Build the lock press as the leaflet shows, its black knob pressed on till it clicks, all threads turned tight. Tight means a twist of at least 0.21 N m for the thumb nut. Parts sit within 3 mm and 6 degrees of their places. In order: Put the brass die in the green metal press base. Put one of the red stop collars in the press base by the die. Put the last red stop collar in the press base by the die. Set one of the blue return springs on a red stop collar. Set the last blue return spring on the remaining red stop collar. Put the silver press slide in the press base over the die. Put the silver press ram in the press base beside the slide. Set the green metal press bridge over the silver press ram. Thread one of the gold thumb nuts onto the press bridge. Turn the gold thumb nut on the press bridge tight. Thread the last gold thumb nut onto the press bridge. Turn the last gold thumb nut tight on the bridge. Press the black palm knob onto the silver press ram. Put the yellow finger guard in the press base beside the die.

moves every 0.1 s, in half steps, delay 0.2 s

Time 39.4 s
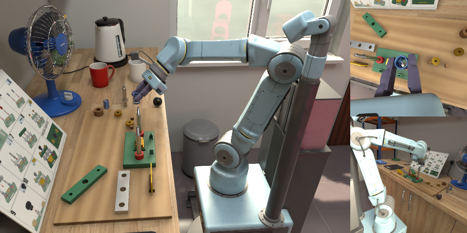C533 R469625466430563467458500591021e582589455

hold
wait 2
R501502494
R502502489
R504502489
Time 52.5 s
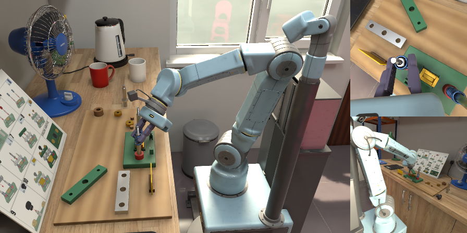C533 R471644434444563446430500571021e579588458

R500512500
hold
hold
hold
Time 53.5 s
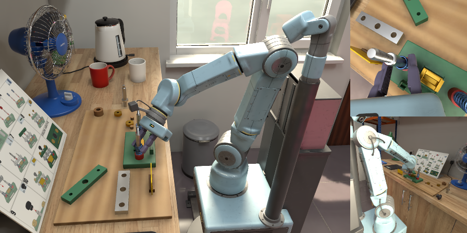C533 R471651434444563446430500571035e575587460

hold
hold
R508486511502498499500
R522464526503496498500
R524442525508488491500e524508479
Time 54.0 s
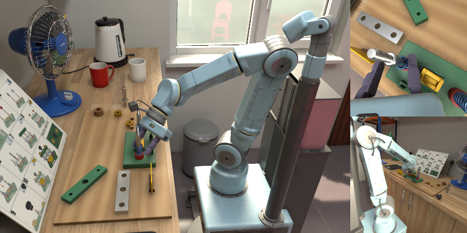C533 R472650434445563446430500571045e575587460

R514428512516478485500e498500491
R506422501521472482500e477492510
R503412490527468480500
R494426472530466480500
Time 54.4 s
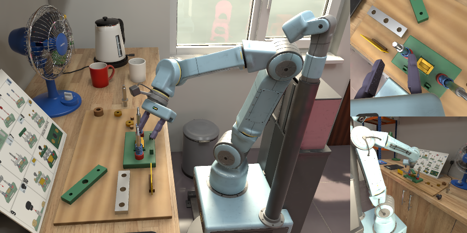C533 R476637438456572446422499562045e579588458

R481474444531466482500
R472522426532466483500
R471552422533464488500
R472562426533464490500
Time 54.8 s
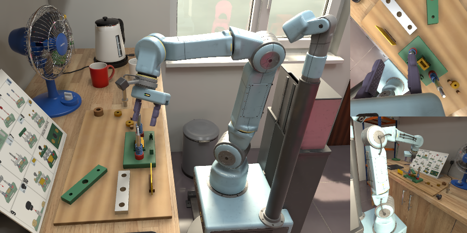C533 R473627430481588456409500540045e567585464

R472564429534466492500
R472562433534468495500
R471562432533466498500
R470562437532468499500
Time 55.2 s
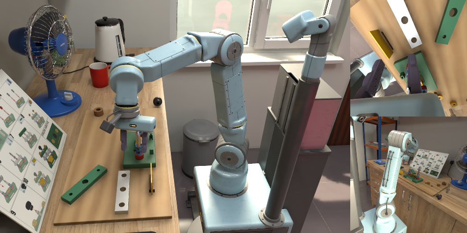C533 R467640414497597478401500515045e538585474

R477558452524478499500
R487546470516486501500
R493524488507492502500
R498510497
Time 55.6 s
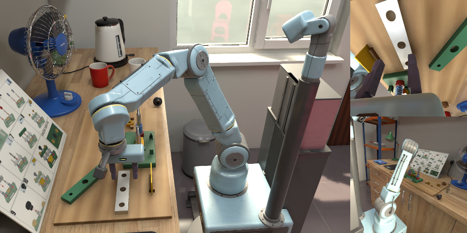C533 R462653401501600498400501495045e513594467

hold
hold
hold
hold
R496516501
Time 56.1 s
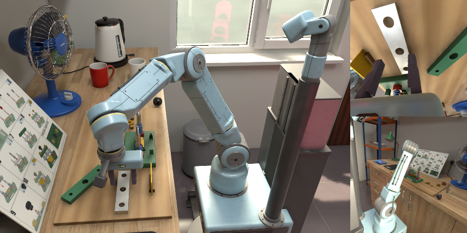C533 R461655401500600500400500492045e510595465

R493532500
R497536500
R503530500
R504522502
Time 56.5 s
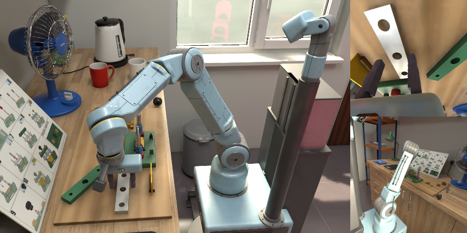C533 R460660401500600500400500492045e509596465

R504516502
R506508501
R503502500
hold
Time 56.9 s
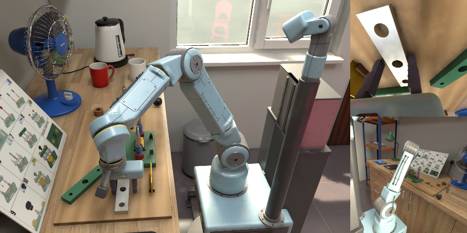C533 R461664401500600500400500492045e508596465

hold
R500500500500500500460
R500500500500500500460
R500500500500500500460
R500500500500500500466
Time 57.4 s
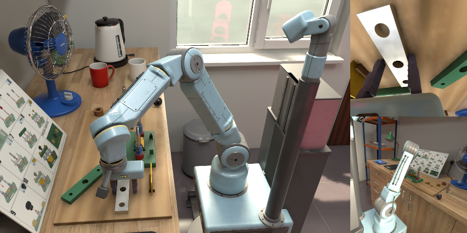C533 R462665401500600500400500492040e509596465

hold
hold
hold
hold
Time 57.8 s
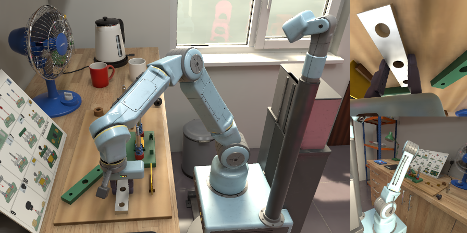C533 R462665401500600500400500492033e508596465

R500466500
R500430500
R502406499
R500402500e512496496
R502396503e509496496
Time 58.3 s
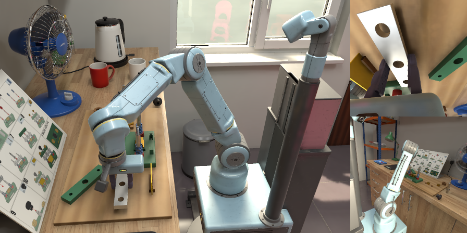C533 R462657401500600500400500492033e511595465

R504402512
R512414533
R520430557
R530456577
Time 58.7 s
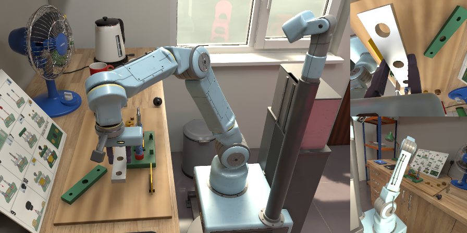C533 R462635402500600500400500492033e514594464

R536482588
R538496594
R536502595502500499500
R535506594
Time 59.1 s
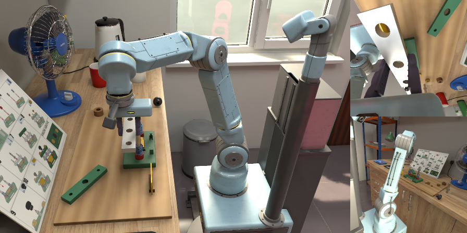C533 R468625418500600499400499492033e529588471

R533508590
R526514571
R519520548
R509516526
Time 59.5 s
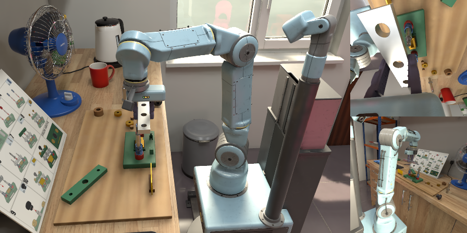C533 R476626438500600500400500492033e551584471

R503506510
hold
R500500500
hold
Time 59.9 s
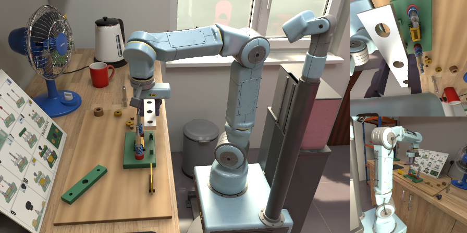C533 R479629445500600500400500492033e556584469

hold
hold
R469498506
R442498509
R450504507
